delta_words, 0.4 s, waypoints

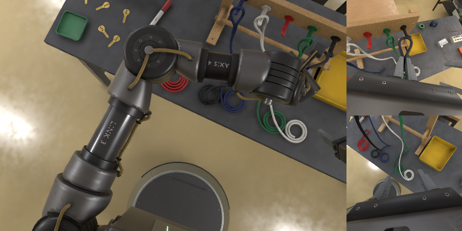R 429 918 81, -18 86 48, 94 0 35, 70. L 329 854 226, 53 77 37, 57 0 -82, 6. Camera 2081, -1 99 13, 100 1 0

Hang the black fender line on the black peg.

R right 0 L right 45 up 4 away 11 tipaway 0 close 6
